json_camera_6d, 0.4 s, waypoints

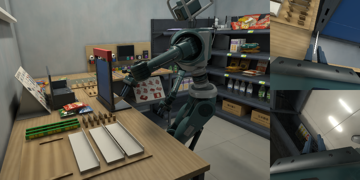R 226 215 1769, -44 74 50, 88 47 8, 17. L -75 30 1233, -48 88 -1, -45 -24 86, 15. Base. Camera 1274, -4 -96 -28
{"right": {"position": [0.226, 0.215, 1.769], "rotation": [0.173, -0.479, 0.861, 0.880, 0.468, 0.084], "gripper": 0.017}, "left": {"position": [-0.075, 0.030, 1.233], "rotation": [-0.752, -0.415, -0.512, -0.453, -0.240, 0.859], "gripper": 0.015}, "base": [0.000, 0.000, 0.000]}

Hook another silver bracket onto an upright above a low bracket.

{"right": {"position": [0.226, 0.215, 1.769], "rotation": [0.173, -0.479, 0.861, 0.880, 0.467, 0.084], "gripper": 0.017}, "left": {"position": [-0.066, 0.004, 1.204], "rotation": [-0.853, -0.360, -0.377, -0.286, -0.283, 0.916], "gripper": 0.015}, "base": [0.000, 0.000, 0.000]}
